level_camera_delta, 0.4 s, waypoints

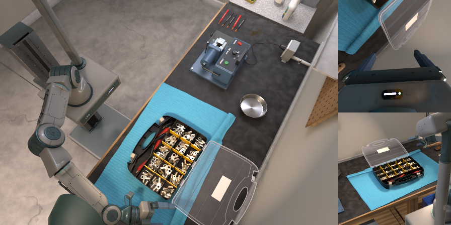R -8 959 -31, 90 44 -5, 37 -70 61, 110. Camera 1124, 1 91 41, 100 -1 0

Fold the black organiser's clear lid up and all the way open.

done
